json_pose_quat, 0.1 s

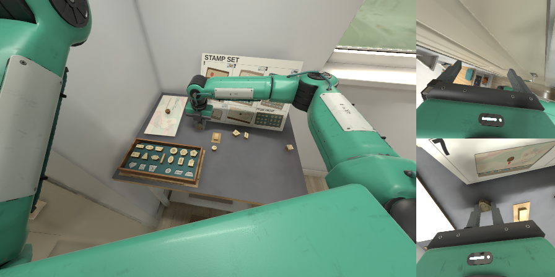R 611 -83 21, -1 1 -100, -42 -91 -1, 25. L 238 295 767, -39 76 -52, 68 -15 -72, 110. Base. Head -12 52. Camera 129 -17 549, 60 -13 -79, -21 -98 0
{"right": {"position": [0.611, -0.083, 0.021], "rotation": [0.004, -0.977, 0.214, 0.004], "gripper": 0.025}, "left": {"position": [0.238, 0.295, 0.767], "rotation": [0.487, -0.759, -0.432, -0.023], "gripper": 0.110}, "base": [0.000, 0.000, 0.000], "head": [-0.215, 0.908]}

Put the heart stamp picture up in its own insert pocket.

{"right": {"position": [0.606, -0.071, 0.033], "rotation": [0.004, -0.980, 0.199, 0.005], "gripper": 0.019}}
